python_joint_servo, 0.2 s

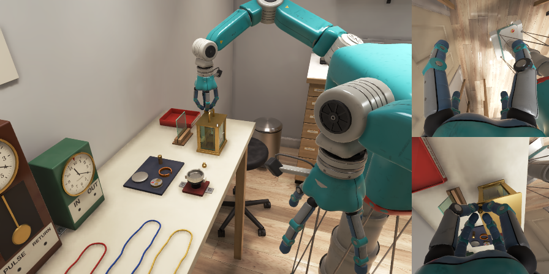R joints 111 66 -121 94 -63 63 115, 493 -338 147, 1 0 -100, -16 99 0, 14, tips 0 -14 123, 13 0 123, 0 14 123, -14 0 123. L joints 81 98 -61 135 -67 91 -9, 299 341 234, 0 0 -100, 40 -91 0, 126, tips 0 73 123, 73 0 123, 0 -73 123, -73 0 123. Torso joints 506. Base. Camera 473 663 604, 2 -86 -51, -100 -1 -3
right.servo_j([1.941, 1.154, -2.120, 1.632, -1.092, 1.103, 2.004])
right.gripper.move(0.014)
right.move_thumb(0.000, -0.014, 0.123)
right.move_index(0.013, 0.000, 0.123)
right.move_middle(0.000, 0.014, 0.123)
right.move_ring(-0.014, 0.000, 0.123)
left.servo_j([1.421, 1.710, -1.060, 2.351, -1.165, 1.588, -0.161])
left.gripper.move(0.126)
left.move_thumb(0.000, 0.073, 0.123)
left.move_index(0.073, 0.000, 0.123)
left.move_middle(0.000, -0.073, 0.123)
left.move_ring(-0.073, 0.000, 0.123)
torso.move(0.506)
base.move(0.000, 0.000, 0.000)

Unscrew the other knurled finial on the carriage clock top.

right.servo_j([1.994, 1.121, -2.218, 1.621, -1.024, 1.057, 2.488])
right.move_thumb(0.000, -0.013, 0.123)
right.move_index(0.014, 0.000, 0.123)
right.move_ring(-0.013, 0.000, 0.123)
left.servo_j([1.421, 1.711, -1.060, 2.351, -1.164, 1.589, -0.162])
